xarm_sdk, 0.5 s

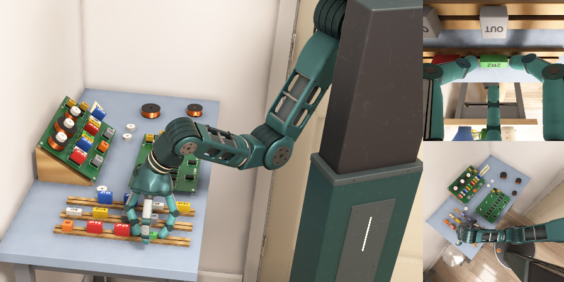R -33 480 30, -34 15 -93, -78 -59 19, 49, tips 0 -32 152, 29 17 152, -28 16 152. Base. Camera -1089 795 949, 79 -33 -52, -35 -93 7
arm.set_servo_cartesian([-32.7, 479.8, 29.8, 168.7, 18.7, -56.6])
arm.set_gripper_position(281)
arm.move_thumb(0.0, -32.3, 152.2)
arm.move_index(28.6, 16.5, 152.5)
arm.move_middle(-28.5, 16.4, 152.2)
base.move(0.0, 0.0, 0.0)

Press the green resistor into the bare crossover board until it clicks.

arm.set_servo_cartesian([-32.2, 478.6, 28.5, 168.6, 18.6, -56.6])
arm.set_gripper_position(118)
arm.move_thumb(0.0, -15.6, 147.2)
arm.move_index(8.7, 5.4, 144.5)
arm.move_middle(-9.5, 5.3, 144.3)
